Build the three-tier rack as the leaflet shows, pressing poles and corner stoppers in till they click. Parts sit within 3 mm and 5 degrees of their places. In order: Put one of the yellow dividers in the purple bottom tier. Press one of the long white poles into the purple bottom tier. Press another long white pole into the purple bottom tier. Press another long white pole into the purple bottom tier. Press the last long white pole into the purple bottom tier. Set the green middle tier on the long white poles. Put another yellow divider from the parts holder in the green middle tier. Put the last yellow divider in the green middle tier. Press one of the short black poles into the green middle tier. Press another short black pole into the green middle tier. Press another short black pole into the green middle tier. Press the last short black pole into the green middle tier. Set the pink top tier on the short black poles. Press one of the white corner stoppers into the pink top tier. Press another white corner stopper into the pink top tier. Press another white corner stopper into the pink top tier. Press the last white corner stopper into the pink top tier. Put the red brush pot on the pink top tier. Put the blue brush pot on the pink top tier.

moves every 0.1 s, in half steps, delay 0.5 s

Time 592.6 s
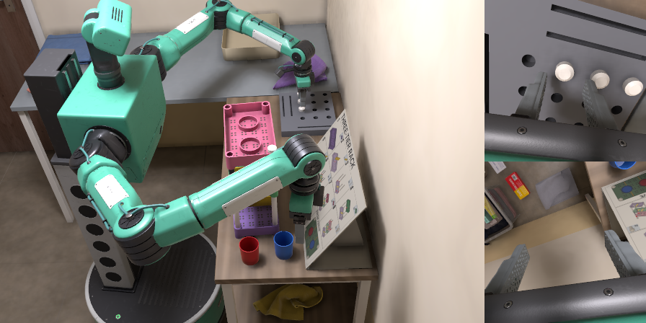C542 R517732456500600500521500598088e432702429 L533798667499600500495499600042e457725718

L498532500e510504492
L498520500e507506495
L498506498
hold
L498498500
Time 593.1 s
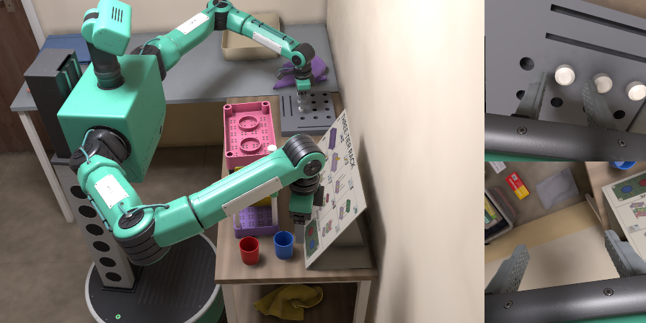C542 R517732456500600500521500598088e432701429 L534803667499600500495499600042e458726717

L498498502500500500460
L498498500500500500460
L498498500500500500468
hold
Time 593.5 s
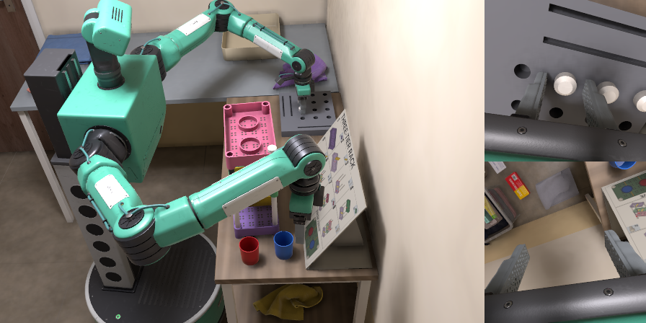C542 R517732456500600500521500598088e432701429 L533807667499600500495500600042e459726717

hold
hold
L498482500
L498460500
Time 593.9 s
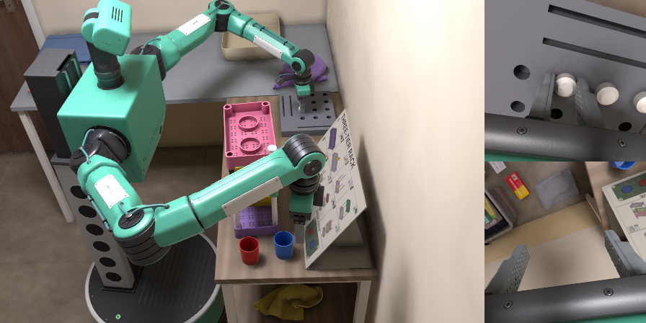C542 R517732456500600500521500598088e432701429 L533807667499600500495500600023e459727717

L496430497
L493408493
L490396480e498468500
L484396466e503464494
L479400451500500500500
L475406440
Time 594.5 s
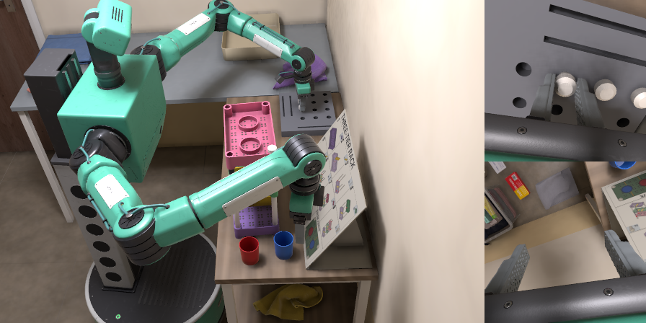C542 R517732456500600500521500598088e432701429 L533802667499600500495500600023e458725718

L470414433
L468420426
L466424422
L467428420e530462469
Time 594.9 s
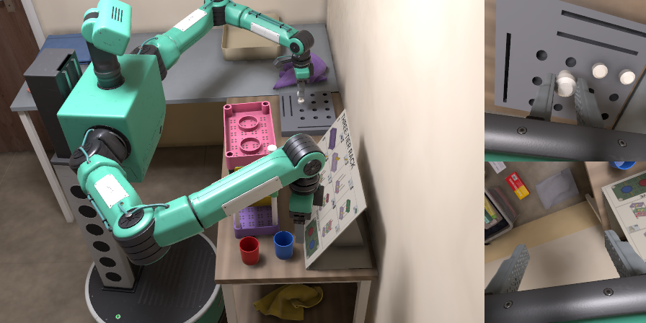C542 R517733456500600500521500598088e432702429 L531782662500600500495500600023e457718718

L465432418e531458465
L464434415
L462438413
L462440411
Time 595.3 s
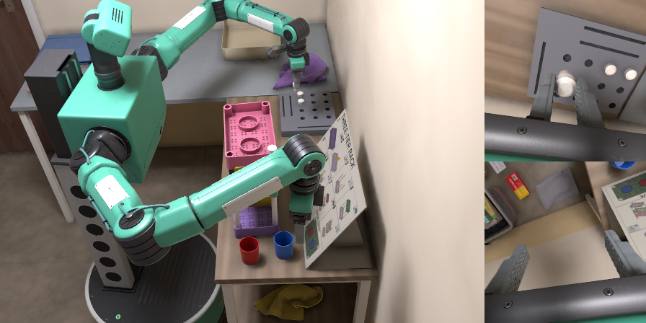C542 R517732456500600500521500598088e432702429 L526764648500600501495499600023e461713714

L462442411
L461444409e533454443
L460446411
L461446409
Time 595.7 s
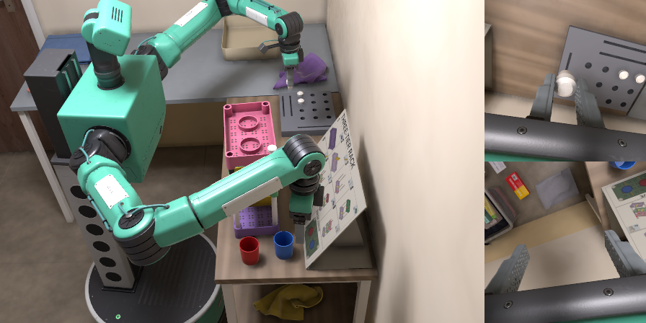C542 R517732456500600500521500598088e432702429 L519750630500600501495499600023e468704706

L461448409
L461450409e527456426
L459452406e523456423
L459452406e520456420
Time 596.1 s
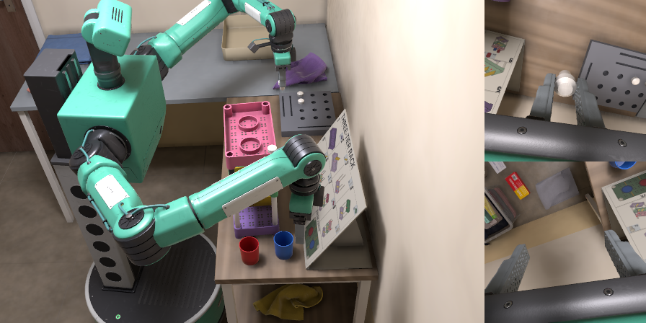C542 R517732455500600500521500598088e432701429 L510737609500600501495499600023e474695694

L459454406e516460418
L459454406e513460415
L459456406e509464412
L459456406498500500500e505464411
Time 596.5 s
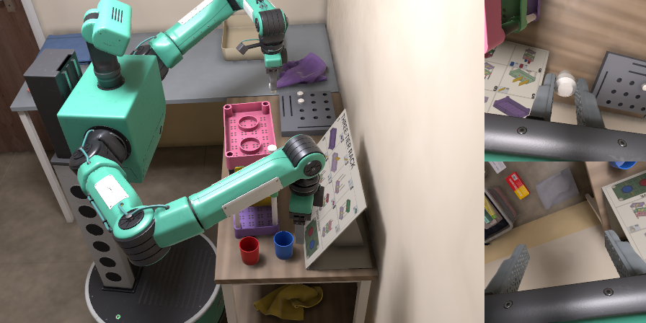C542 R517733455500600500521500598088e432702429 L502727590500600501495499600023e480686679

L459460406e502468409
L457460406e496470405
L458466404e493474403
L458470404e489478402
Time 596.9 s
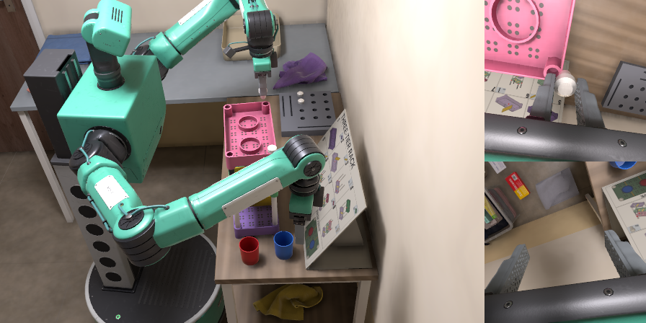C542 R517732455500600500521500598088e432701429 L495719572499600501495499600023e482677661

L456476402e487482400
L456486402e483488399
L458506402e484496403
L460526411e487508410
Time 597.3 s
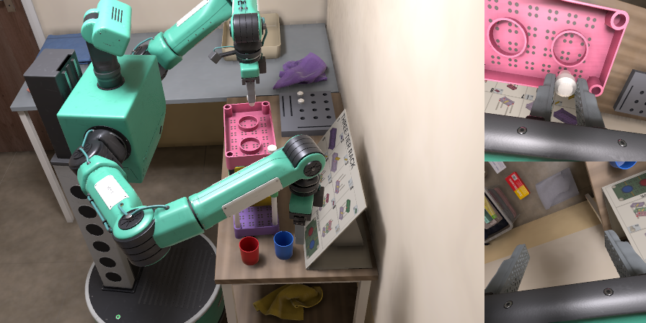C542 R517733455500600500521500598088e432702429 L487710552499600501495499600023e481670641

L472546433e499518435
L481558460e508524461
L491550484e512522482
L496534499e509518494
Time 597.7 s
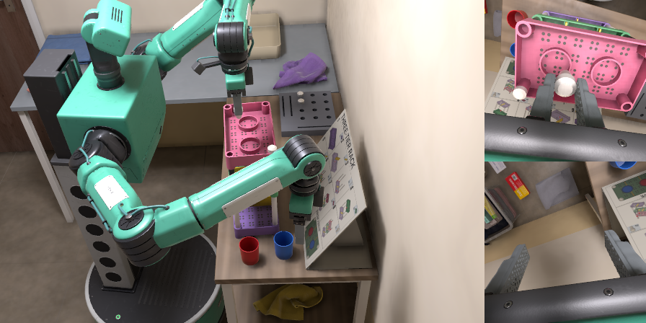C542 R517733455500600500521500598088e432701429 L478707531499600501495499600023e478666621

L498516502e505510497
hold
L498498502
hold
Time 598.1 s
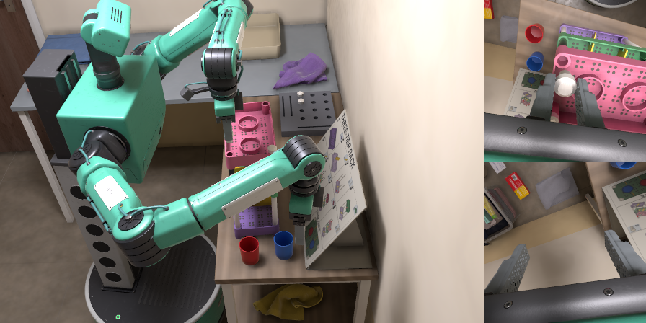C542 R517733455500600500521500598088e432701429 L473717518500600501495499600023e478670611

hold
hold
L497498506
L499498506
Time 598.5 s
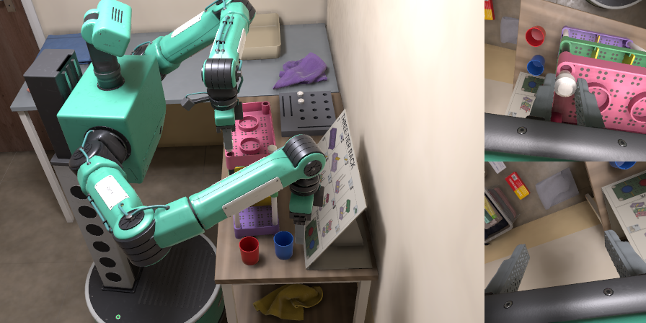C542 R517732455500600500521500598088e432701429 L473720518500600500495500600023e478671611

L499498506
hold
hold
hold
L498510502
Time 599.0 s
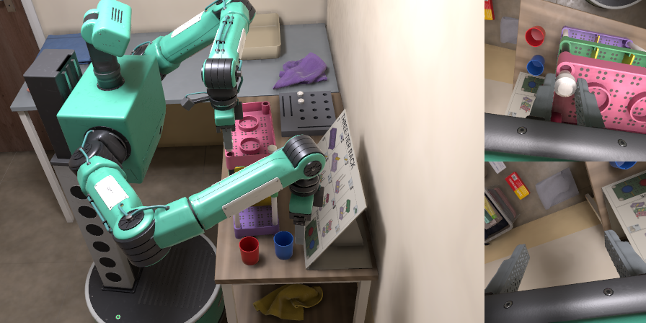C542 R517733455500600500521500598088e432701429 L473720518500600500495500600023e478670612

L498520502502500502500
L498528502
L498530502
L497532504
L497530504
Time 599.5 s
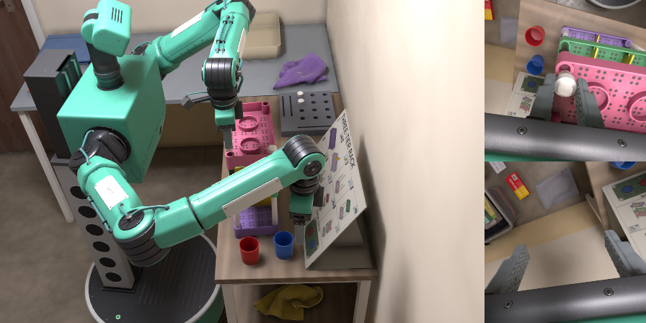C542 R517732455500600500521500598088e432701429 L473722518499600501495499600023e479671612

L499526504
L498522502
L498514502
L500504502
